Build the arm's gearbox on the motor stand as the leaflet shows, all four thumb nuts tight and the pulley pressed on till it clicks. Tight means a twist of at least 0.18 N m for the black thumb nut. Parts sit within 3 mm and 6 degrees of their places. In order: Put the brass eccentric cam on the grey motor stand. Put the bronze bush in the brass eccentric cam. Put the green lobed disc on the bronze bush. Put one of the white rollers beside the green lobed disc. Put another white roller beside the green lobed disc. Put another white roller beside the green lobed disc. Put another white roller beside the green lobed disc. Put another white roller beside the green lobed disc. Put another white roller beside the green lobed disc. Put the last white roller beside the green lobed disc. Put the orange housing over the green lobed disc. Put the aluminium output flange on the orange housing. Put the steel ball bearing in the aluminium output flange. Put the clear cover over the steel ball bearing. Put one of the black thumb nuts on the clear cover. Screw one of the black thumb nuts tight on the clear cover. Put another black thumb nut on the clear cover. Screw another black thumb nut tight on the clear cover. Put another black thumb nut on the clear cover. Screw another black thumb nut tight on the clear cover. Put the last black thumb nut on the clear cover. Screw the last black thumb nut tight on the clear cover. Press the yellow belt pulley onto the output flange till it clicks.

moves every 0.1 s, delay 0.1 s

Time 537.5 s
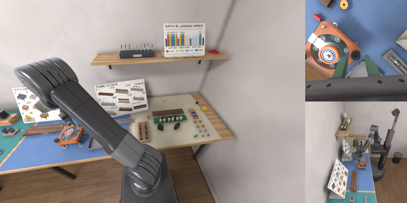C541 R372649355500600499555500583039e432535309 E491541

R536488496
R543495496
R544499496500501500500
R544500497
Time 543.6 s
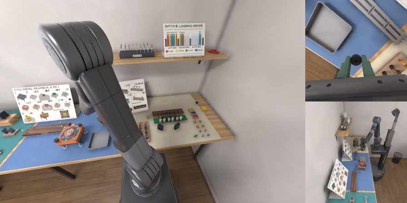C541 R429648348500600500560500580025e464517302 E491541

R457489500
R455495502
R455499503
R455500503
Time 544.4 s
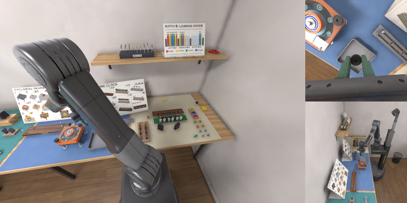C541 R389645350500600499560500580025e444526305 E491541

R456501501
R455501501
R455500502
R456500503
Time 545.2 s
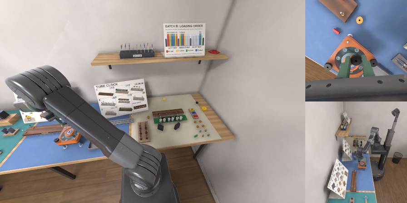C541 R349646351500600499560500580025e420545308 E491541

R484519500
R494519500
R499515499
R501508499
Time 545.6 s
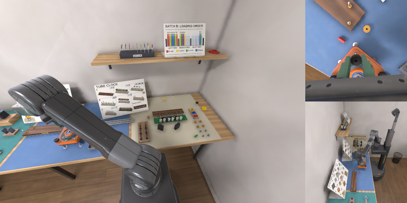C541 R345658360500600499561501580025e415555317 E491541

hold
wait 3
R500499499
hold
hold
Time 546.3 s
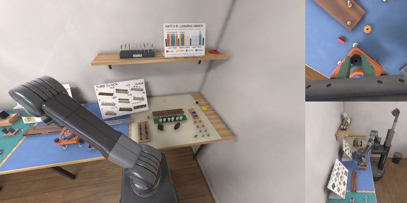C541 R345655352500600499560501580025e415552309 E491541

hold
R501500499
R501501499
R501501499
R501501500
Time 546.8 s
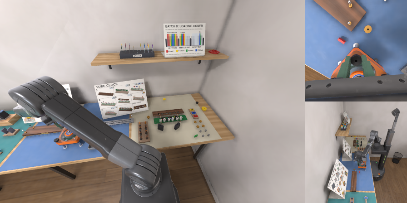C541 R345655351500600499560501580025e415552309 E491541

R501501500
R501501500
R501501499
R501501499
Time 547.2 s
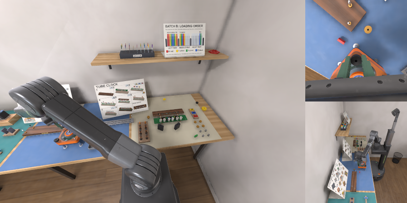C541 R344656351500600499560501580025e414552309 E491541

R501501500
R501501500
R501501499
hold
R501502499
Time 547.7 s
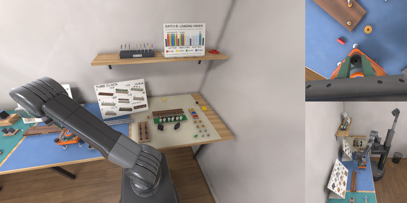C541 R344657352500600499560501580025e414553309 E491541

R501503499
R501499499
hold
hold
hold
hold
hold
R501499499500500500504
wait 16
R501499499500502501500
R501499499500508501500
R501499499500513500500
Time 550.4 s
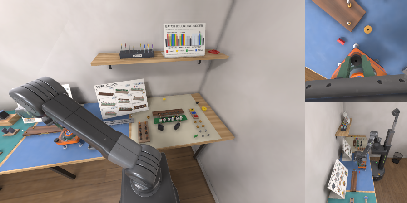C541 R345657351499600500564501577025e414552309 E491541

R501499499500515500500
R501499499500515500500
R501499499500515500500
R501499499500515500500
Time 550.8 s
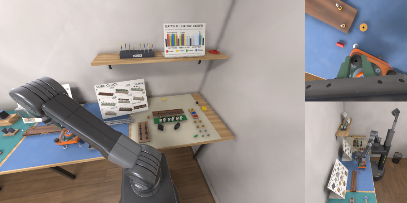C541 R345657351499600500578501563025e414552309 E491541

R501499499500515500500
R501499499500515500500
R501499499500516500500
R501499499500516500500
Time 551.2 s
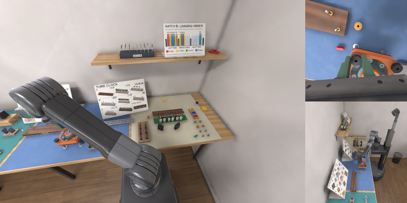C541 R345657351499600500592501540025e414552309 E491541

R501499499500515500500
R501499499500515500500
R501499499500515500500
R501499499500515500500
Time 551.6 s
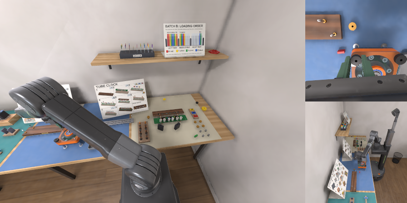C541 R345657351499600500598501520025e414552309 E491541

R501499499500515500500
R501499499500515500500
R501499499500515500500
R501499499500513500500
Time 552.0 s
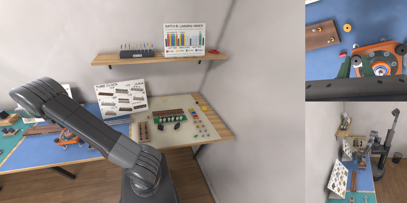C541 R345657351499600500600501494025e414553309 E491541

R501499499500507500500
hold
hold
R501499499500505500500
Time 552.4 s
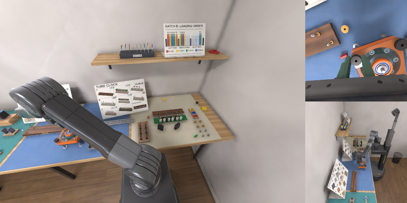C541 R345657351499600500599501488025e414552309 E491541

R501499499500518500500
R501499499500530500500
R501499499500535500500
R501499499500535500500
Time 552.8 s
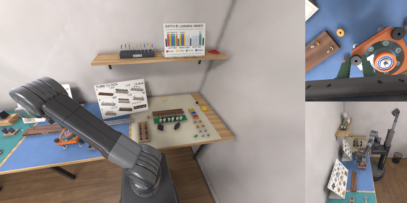C541 R345657351499600500587501451025e414552309 E491541

R501499499500535500500
R501499499500536500500
R501499499500536500500
R501499499500535500500
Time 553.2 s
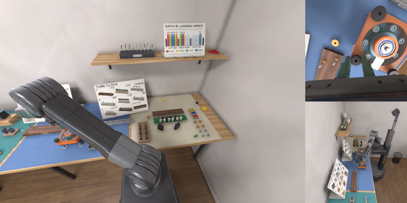C541 R345657351499600501549501413025e414552309 E491541

R501499499500531500500
R501499499500517500500
R501499499500505500500
hold
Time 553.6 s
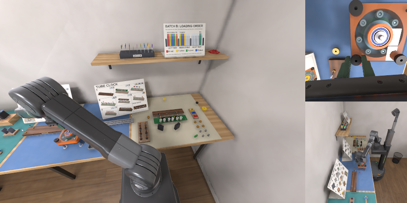C541 R345657351500600501523501403025e414552309 E491541

hold
R501499499500500500514
hold
hold
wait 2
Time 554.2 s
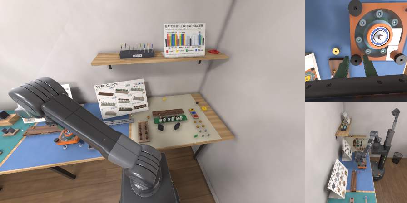C541 R345657351500600501522501403039e414552309 E491541

hold
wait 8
R501499500500496500500
R501499500500485500500
R501499500500474500500
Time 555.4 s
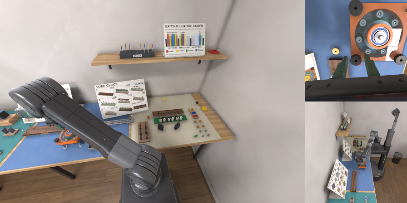C541 R345657351500600501528501404039e414552309 E491541

R501499499500470500500
R502499499500470500500
R502499499500470500500
R501499500500470501500
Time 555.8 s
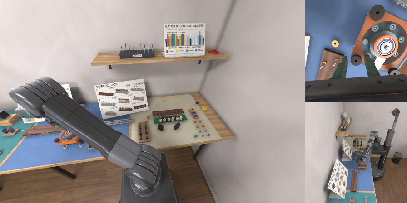C541 R345657351499600501567501426039e414552309 E491541

R501499500500469501500
R501499499500469500500
R500499499500470500500
R500499500500470500500
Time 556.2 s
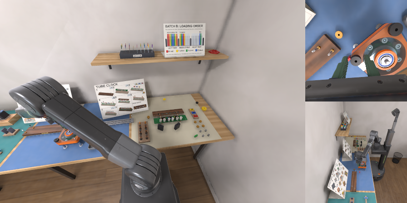C541 R345657351499600500593501464039e414552309 E491541

R501499500501470500500
R501499499501470500500
R501499499500470500500
R501499500500470500500
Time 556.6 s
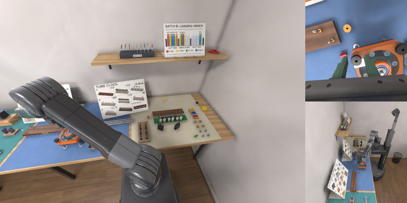C541 R344657351499600500600501509039e414552309 E491541

R502499500500470500500
R502499499500470500500
R501499499500470500500
R501499499500469500500
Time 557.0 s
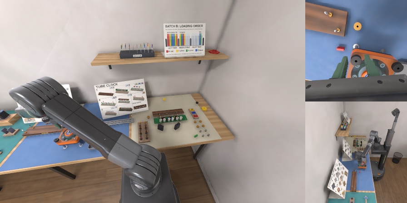C541 R345657352499600500588501548039e414552309 E491541

R501499499500469500500
R501499500500470500500
R501499500500470500500
R502499499500470500500
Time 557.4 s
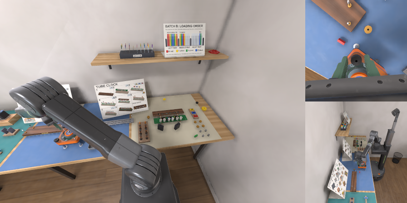C541 R344657352499600499552501585039e414553309 E491541

R502499499500470500500
R501499499501470500500
R501499499501470500500
R501499499500470500500
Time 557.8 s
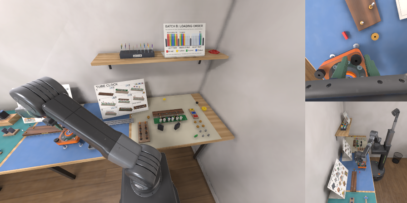C541 R344657351500600499508501600039e414552309 E491541

R501499500500473500500
R501499500500485500500
hold
hold
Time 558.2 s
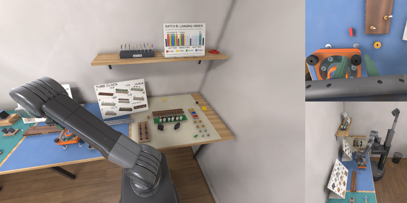C541 R344657351500600499478501597039e414553309 E491541

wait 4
R501499499500500500493
hold
hold
R501499500500500500504
hold
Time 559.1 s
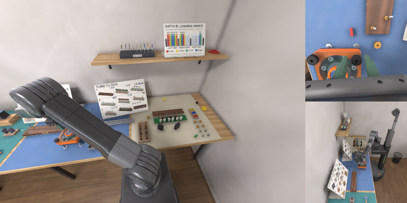C541 R344657351500600499478501598032e414553309 E491541

R501499500500500501493
hold
R501499499
R501499499500500500493
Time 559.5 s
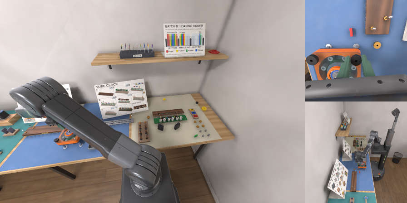C541 R344657351500600499478501598025e414552309 E491541

hold
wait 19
R501499499500505500500
R501499499500519500500
R501499499500533500500
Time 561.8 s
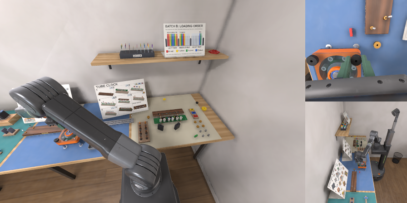C541 R344657351500600499485501599025e414552309 E491541

R501499499500539500500
R501499499499539500500
R501499499499539500500
R501499499499539500500
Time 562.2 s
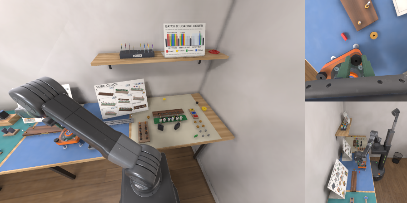C541 R344657351499600499541501591025e414552309 E491541

R501499499500539500500
R501499499500539500500
R501499499500539501500
R501499500500539501500
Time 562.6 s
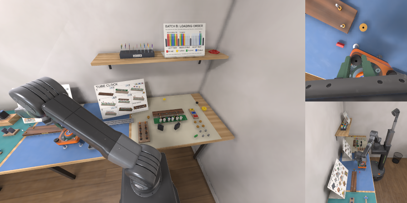C541 R345657352499600500585501552025e414552309 E491541

R501499500499539500500
R501499500499539500500
R501499500500539501500
R501499500501539501500
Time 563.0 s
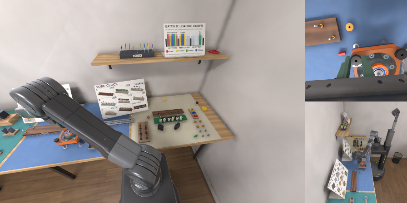C541 R345657352499600500600501495025e414552309 E491541

R501499500500539500500
R501499500500539500500
R501499500500540501500
R501499500500540500500
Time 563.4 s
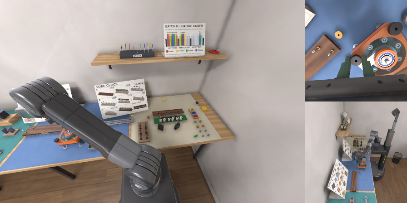C541 R345657352499600500584501446025e414552309 E491541

R501499500500539500500
R501499500501539500500
R501499499501534500500
R501499499500519500500
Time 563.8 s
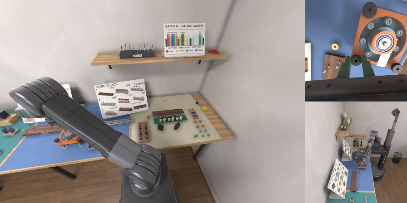C541 R345657351500600501532501405025e414552309 E491541

hold
hold
R501499499500500500514
hold
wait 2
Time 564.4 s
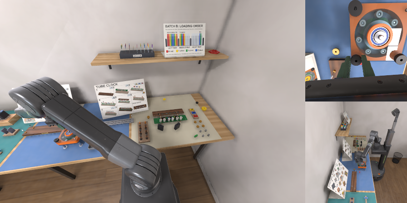C541 R345657351500600501522501403025e414552309 E491541

hold
hold
R501499500
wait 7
R501499499500496500500
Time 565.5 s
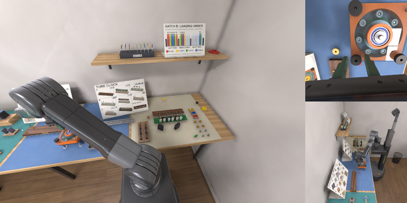C541 R345657351500600501522501403039e414553309 E491541

R501499499500485500500
R501499500500474500500
R502499500500470500500
R502499500500470500500
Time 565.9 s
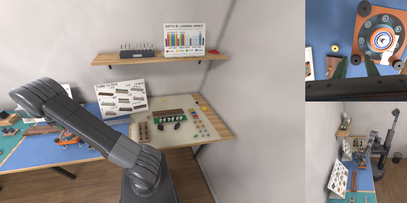C541 R345657351500600501548501412039e414553309 E491541

R501499499500470501500
R501499499500470501500
R501499500500469500500
R500499500500469500500
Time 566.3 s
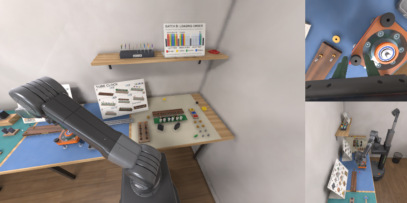C541 R345657351499600500582501443039e414552309 E491541

R501499499500470500500
R501499499501470500500
R501499499501470500500
R501499499500470500500
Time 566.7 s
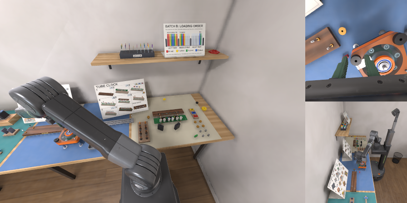C541 R345657351499600501599501486039e414552309 E491541

R501499500500470500500
R501499500500470500500
R501499500500470500500
R501499500500470500500
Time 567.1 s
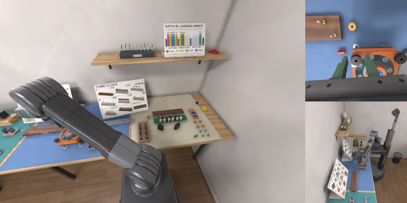C541 R345657352499600500595501532039e414552309 E491541

R501499500500470500500
R501499499500469500500
R501499499500469500500
R501499499500470500500
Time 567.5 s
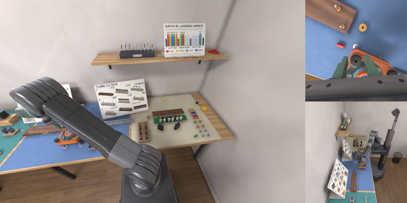C541 R344657352499600500574501567039e414552309 E491541

R501499499500470500500
R501499499500470500500
R501499499500470500500
R502499500500470500500
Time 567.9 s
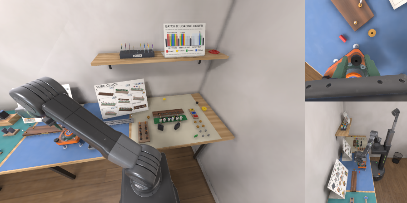C541 R344657351499600499531501595039e414553309 E491541

R502499500501470500500
R501499500501470500500
R501499499500473500500
R501499499500485500500
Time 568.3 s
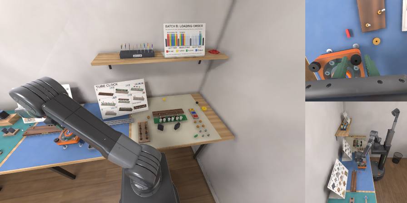C541 R344657351500600500491500600039e414552309 E491541

hold
hold
hold
hold
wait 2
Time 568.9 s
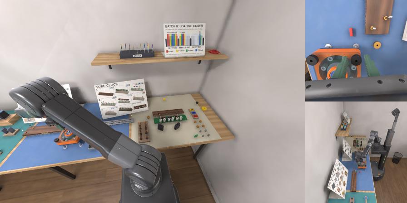C541 R344657351500600500478500598039e414552309 E491541

R502499500500500500493
hold
R501499499
R501499499500500501504
R501499499500500501504
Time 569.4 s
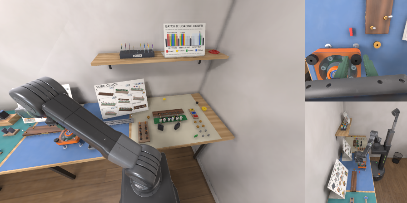C541 R345657351500600499478500598032e414552309 E491541

R501499500500500500504
R501499500500500500504
hold
R501499499500500500504
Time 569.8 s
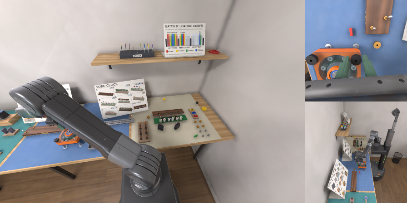C541 R345657351500600499478501598027e414552309 E491541

R501499499500500500504
hold
R501499499500500500504
hold
hold
